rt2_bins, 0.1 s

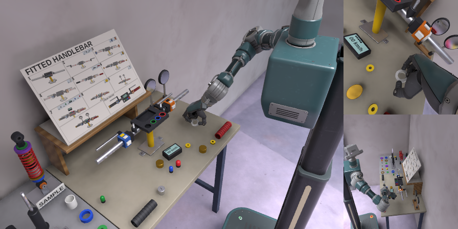R 411 -111 65, -8 4 -100, 100 -3 -8, 20, tips 17 22 106, 17 71 108, 6 44 68, -10 42 60, -22 40 55. Base. Camera 14 817 924, 38 -68 -62, -88 -46 -3

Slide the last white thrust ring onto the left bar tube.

0 126 129 132 115 130 128 212 128 128 128 128 128 128 128 128 128 128 128 128 128 128 128 128 128 128
